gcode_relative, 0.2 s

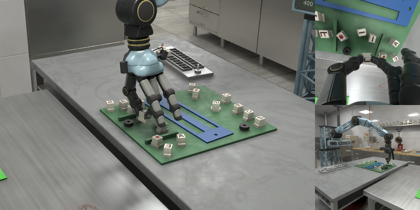R 939 -138 86, 1 13 -99, 9 99 13, 16, tips 0 -22 175, 30 101 174, 0 17 177, -30 101 174. Camera 1883 733 702, -68 -60 -42, -66 75 2

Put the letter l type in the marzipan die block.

G91 G1 X-36.2 Y-23.7 Z15.4 A-0.1 B-0.2 C-6.8 S1.0
